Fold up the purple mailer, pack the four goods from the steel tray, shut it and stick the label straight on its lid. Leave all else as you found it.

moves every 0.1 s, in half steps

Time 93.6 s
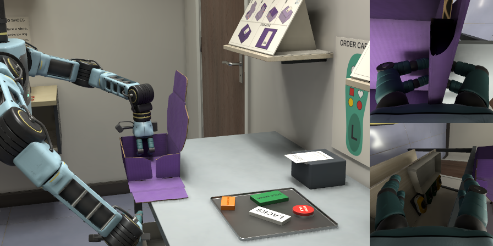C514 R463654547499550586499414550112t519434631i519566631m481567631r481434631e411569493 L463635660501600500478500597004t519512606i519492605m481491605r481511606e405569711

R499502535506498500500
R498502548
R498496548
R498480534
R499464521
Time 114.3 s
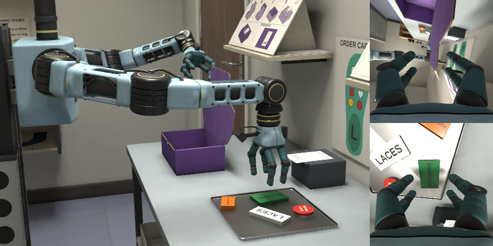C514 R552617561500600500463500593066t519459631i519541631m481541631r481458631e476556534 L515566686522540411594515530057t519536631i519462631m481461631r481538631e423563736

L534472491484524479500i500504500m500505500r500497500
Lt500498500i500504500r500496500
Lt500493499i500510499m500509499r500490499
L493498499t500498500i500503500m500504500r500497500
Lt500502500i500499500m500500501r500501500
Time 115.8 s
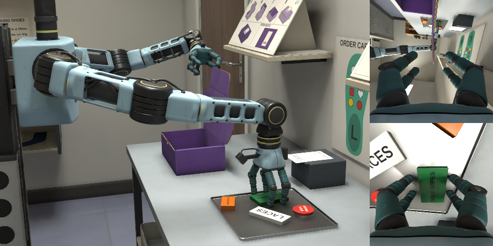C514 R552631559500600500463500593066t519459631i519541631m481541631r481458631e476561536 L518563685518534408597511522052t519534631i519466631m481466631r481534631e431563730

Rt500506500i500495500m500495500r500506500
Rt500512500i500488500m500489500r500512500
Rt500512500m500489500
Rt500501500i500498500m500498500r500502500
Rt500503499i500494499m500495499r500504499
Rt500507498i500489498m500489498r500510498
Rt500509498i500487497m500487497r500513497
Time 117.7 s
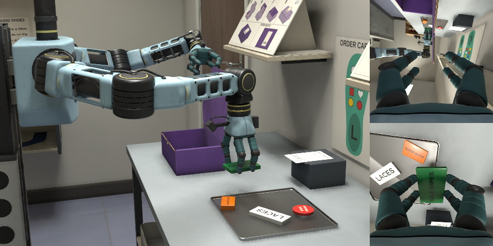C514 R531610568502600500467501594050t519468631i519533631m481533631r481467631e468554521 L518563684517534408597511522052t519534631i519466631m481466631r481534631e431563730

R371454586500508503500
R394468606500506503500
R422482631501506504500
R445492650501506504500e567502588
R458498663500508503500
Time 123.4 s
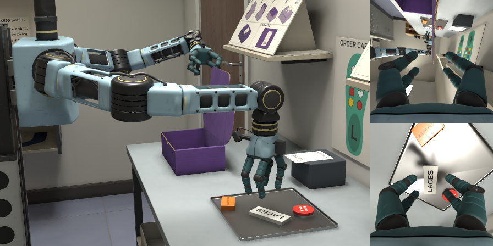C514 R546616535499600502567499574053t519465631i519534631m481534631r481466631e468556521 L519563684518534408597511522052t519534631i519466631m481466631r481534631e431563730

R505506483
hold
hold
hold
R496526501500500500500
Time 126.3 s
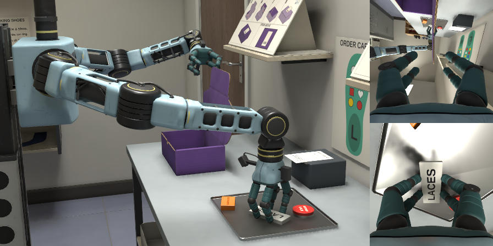C514 R549631533500600500569500572035t519474630i519525631m481525631r481474631e470561525 L518563684518534408597511522052t519534631i519466631m481466631r481534631e431563730

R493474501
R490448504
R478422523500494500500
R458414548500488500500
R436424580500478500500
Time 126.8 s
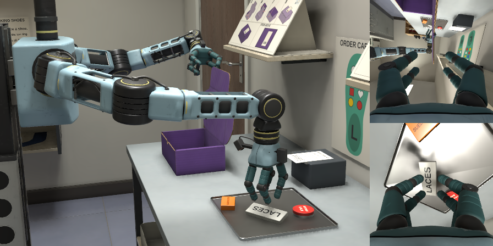C514 R545619537500600500566500575022t519480629i519517629m481517629r481482629e468557522 L518563684517534408597511522052t519534631i519466631m481466631r481534631e431563730

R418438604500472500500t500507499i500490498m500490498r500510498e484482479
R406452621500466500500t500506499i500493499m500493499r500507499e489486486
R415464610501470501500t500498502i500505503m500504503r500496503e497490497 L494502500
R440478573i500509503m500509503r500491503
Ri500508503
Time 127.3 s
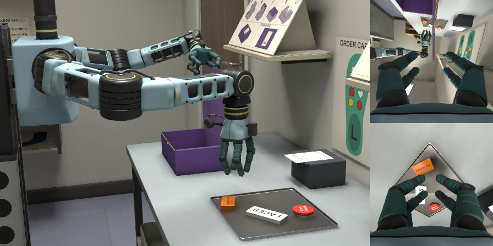C514 R531610556501600500552500586020t519481631i519517630m481517630r481483630e462554515 L518563685517534408597511522052t519534631i519466631m481466631r481534631e431562730

hold
Ri500502501m500502501r500498501
hold
R499502496500502500500t500497500i500504500m500503500r500497500
R508506480499504499500m500503500r500497500
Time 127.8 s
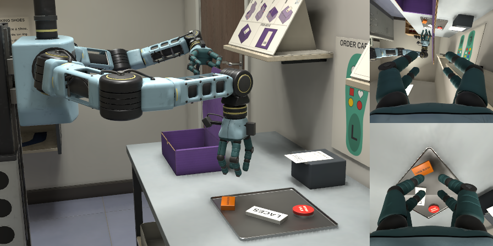C514 R530610557500600500551500586027t519479631i519521631m481521631r481479631e462554515 L518563684518534408597511522052t519534631i519466631m481466631r481534631e431562730

R519512463499508499500t500495500i500505500m500505500r500495500
R528516452500510500500t500496500i500504500m500504500
R532516447500510500500t500494500i500506500m500506500r500494500
R532516447500510500500
R532516447499510499500t500494500i500506500m500506500r500494500
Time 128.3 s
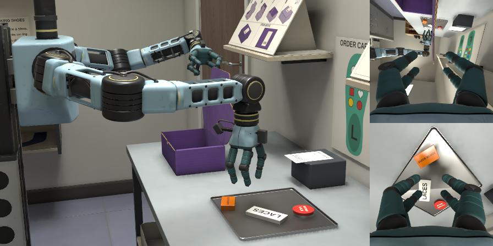C514 R537613547500600500557500582041t519471631i519528631m481528631r481472631e463554516 L518563684518534408597511522052t519534631i519466631m481466631r481534631e431562730

R529518447499512499500t500496500
R529518447499512499500t500495500i500506500m500506500r500494500
R529518447500512500500i500504500
R526514453500510500500
R515510467
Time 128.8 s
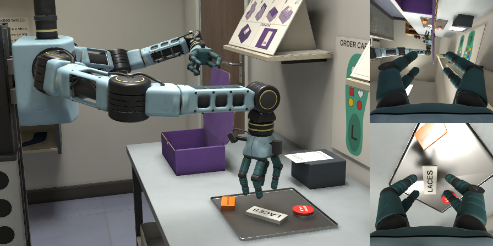C514 R544616537499600500563500578052t519466631i519534631m481534631r481466631e466555519 L518563684518534408597511522052t519534631i519466631m481466631r481534631e431562730

R505504483499504499500
hold
hold
hold
R499526499
R501552493
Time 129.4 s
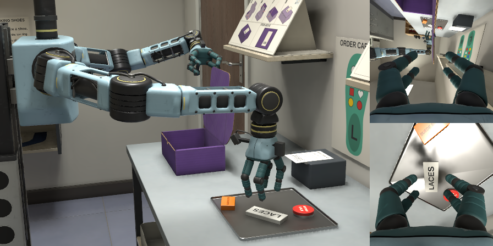C514 R545617535500600500564500577052t519466631i519534631m481535631r481465631e467556520 L518563684518534408597511522052t519534631i519466631m481466631r481534631e431562730

R503566491
R501562493
R497550497
R493538499500500497500
R493524499
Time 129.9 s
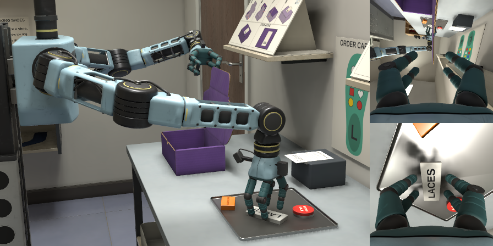C514 R546629534500600500564500577052t519466631i519534631m481535631r481465631e468560523 L518563684518534408597511522052t519534631i519466631m481466631r481534631e431562730

R493512501
hold
Rt500506500i500494500m500494500r500506500
Rt500512500i500488500m500488500r500512500
Rt500512500i500488500m500488500r500512500
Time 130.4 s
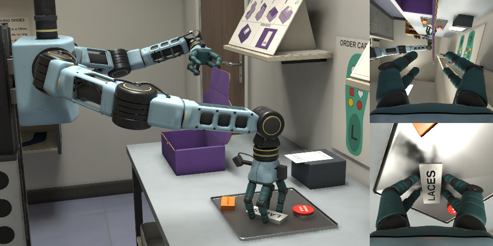C514 R546630534500600500564500577042t519471631i519530631m481530631r481470631e468560523 L518563684518534408597511522052t519534631i519466631m481466631r481534631e431562730

Rt500502500i500497500m500497500r500503500
Rt500503498i500493498m500494498r500506498
Rt500507497i500488496m500489496r500511496
Rt500509497i500487496m500488496r500512496
Rt500508498r500511497
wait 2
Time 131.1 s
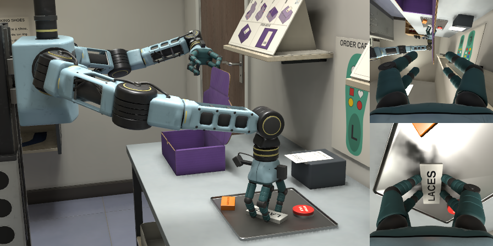C514 R546630534500600500564500577035t519475630i519526631m481526630r481475630e468560523 L518563684518534408597511522052t519534631i519466631m481466631r481534631e431562730

R494474500
R492448503500498500500
R480422523500494500500
R462414547500488500500
R439422580500480500500
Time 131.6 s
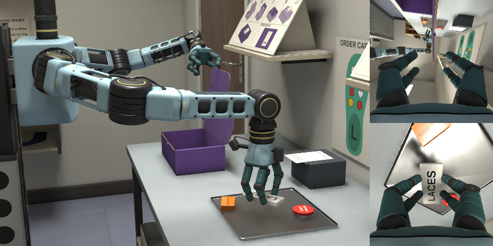C514 R543619538501600500561500579035t519475630i519526631m481526630r481475630e466557520 L518563684517534408597511522052t519534631i519466631m481466631r481534631e431562730

R420436604500474500500
R409450621500470500500
R405456628500468500500
R404458630501466501500e511494511
R405460631500466503500e523494522
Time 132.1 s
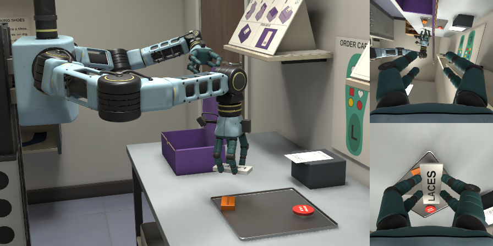C514 R526609562502600499543500590035t519475630i519526631m481526630r481475630e461554514 L518563685517534408597511522052t519534631i519466631m481466631r481534631e431562730

R414466637500466503500e540496539
R426476644500466503500e554500556
R442486650501466501500
R453492659501468501500
R461498663501468501500
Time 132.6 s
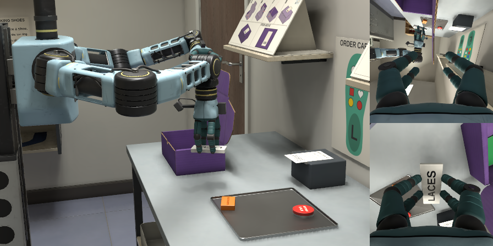C514 R513604591501600499522501598035t519475630i519526631m481526630r481475630e469553523 L518563685518534408597511522052t519534631i519466631m481466631r481534631e431562730

R463500663501468501500
R468502659501468501500
R470504650501468501500
R477506640503470500500
R483508629503474500500
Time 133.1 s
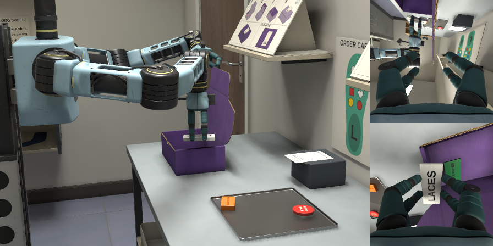C514 R508605621500600499500501600035t519475630i519526631m481526630r481475630e481555546 L518563685518534408597511522052t519534631i519466631m481466631r481534631e431562730

R487512622501476499500
R488512617501476499500
R490514616501476499500
R490514613501476499500
R490524605501480499500
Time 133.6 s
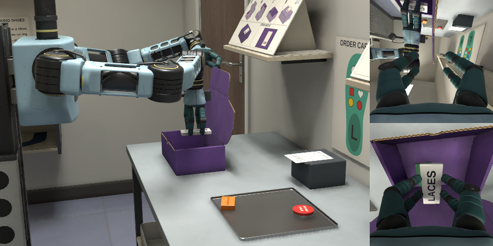C514 R506607645500600499484501599035t519475630i519526631m481526630r481475630e483555569 L518563685518534408597511522052t519534631i519466631m481466631r481534631e431562730

R491538592501482499500
R495564568
R496586544
R499598521
R499594507
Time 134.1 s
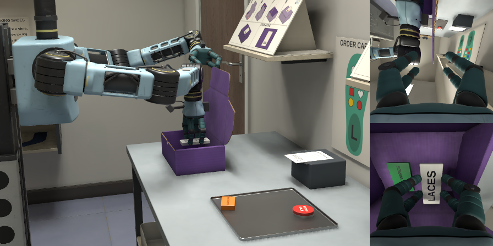C514 R505621658500600499477501597035t519475630i519526631m481526630r481475630e480560584 L518563685518534408597511522052t519534631i519466631m481466631r481534631e431562730

R497578500
R497556497t500505499i500491497m500492498r500508498
R496534496t500502500i500497500m500497500r500503500
Rt500499500i500501500m500501500r500499500
Rt500497500i500503500m500503500r500497500
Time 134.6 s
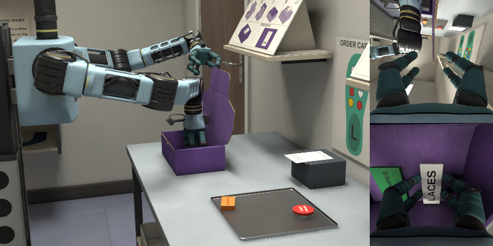C514 R505630658501600499477501597038t519473631i519527631m481527631r481473631e478565585 L518563685518534408597511522052t519534631i519466631m481466631r481534631e431562730

Rt500495500i500505500m500505500r500495500
Rt500494500i500505500m500505500r500494500
Rr500496500
hold
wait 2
R497456494
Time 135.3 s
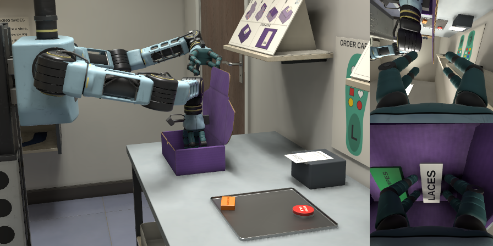C514 R505630658501600499477501597049t519467631i519532631m481532631r481468631e478565585 L518563685518534408597511522052t519534631i519466631m481466631r481534631e431562730

R496412490
R497376480
R495374462t500497500i500503500m500504500r500496500
R499402421500502497500
R502438378500504494500t500495500i500506500m500506500r500494500
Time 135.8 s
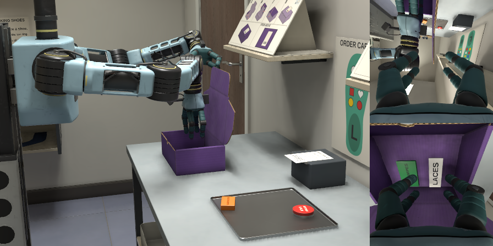C514 R505610653502600500478500597053t519465631i519534631m481535631r481465631e482556578 L518563685518534408597511522052t519534631i519466631m481466631r481534631e431562730

R506466346500506492500
R505480332501506490500t500495500i500505500m500505500r500495500
R507486327501506490500
R507490327501506490500
R514494329498506490500
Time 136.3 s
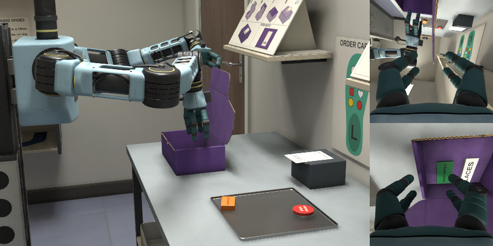C514 R508605622509600502481500598064t519459631i519540631m481540631r481460631e481555546 L518563685518534408597511522052t519534631i519466631m481466631r481534631e431562730

R520498329498506490500i500501500
R525500329498506490500
R527502330498508490500e425492388
R529504330498508490500e423486402
R537506337500508489500
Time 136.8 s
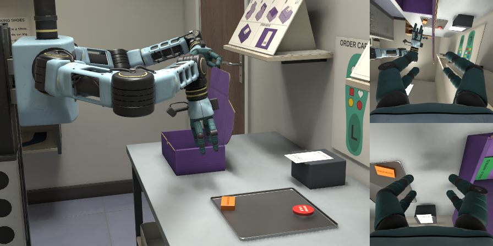C514 R514604588516599502486501599065t519459631i519540631m481541631r481459631e466553519 L518563685518534408597511522052t519534631i519466631m481466631r481534631e431562730

R565512357500506489500
R595518377500506489500
R619524393500506489500
R629526400500508489500
R631528404500508489500
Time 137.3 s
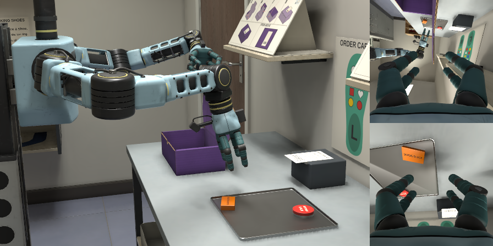C514 R533608563523597502490500599065t519459631i519540631m481541631r481459631e459553512 L518563685518534408597511522052t519534631i519466631m481466631r481534631e431562730

R631528404501508487500
R629528405500506486500
R628528407500506486500
R618524414500506486500
R610522423501506487500
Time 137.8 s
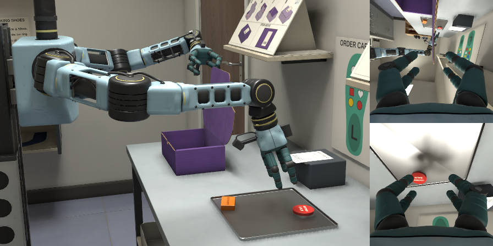C514 R560613544530595502494500600065t519459631i519540631m481541631r481459631e467555520 L518563684518534408597510522052t519534631i519466631m481466631r481534631e431562730

R583518438500504489500
R548512463
hold
hold
R492500503499502499500
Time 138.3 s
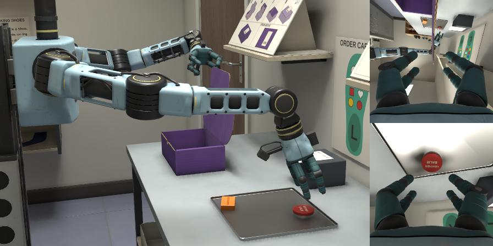C514 R572615536534594502496500600065t519459631i519540631m481541631r481459631e474557530 L518563684518534408597511522052t519534631i519466631m481466631r481534631e431562731

hold
hold
hold
R490526504
R489550506
